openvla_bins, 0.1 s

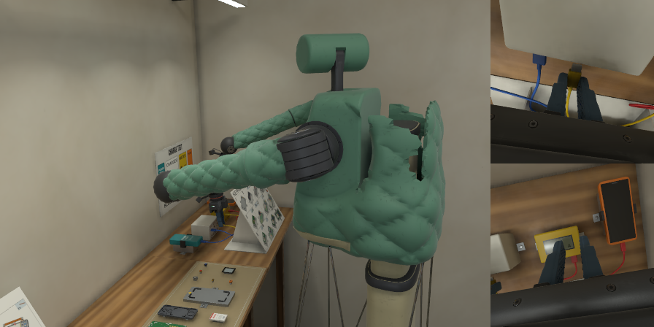R -134 92 2187, -26 87 43, 26 -36 89, 21. L -112 282 1994, 17 96 20, 27 -24 93, 15. Base. Camera 791, -3 -97 -23

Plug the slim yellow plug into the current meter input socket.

128 128 128 128 128 128 49 131 128 136 128 128 130 0 128 128 128
